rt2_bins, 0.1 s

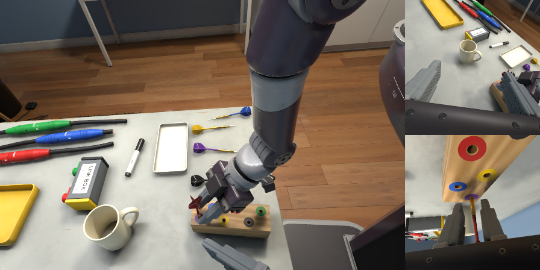R 458 3 85, 60 28 -74, -42 91 1, 27. L 447 171 295, 73 -47 -50, -56 -82 -4, 94. Camera 403 194 593, 10 -63 -77, -99 -7 -8

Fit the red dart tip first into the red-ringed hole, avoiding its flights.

0 129 129 127 128 128 128 181 128 128 128 128 128 128 0
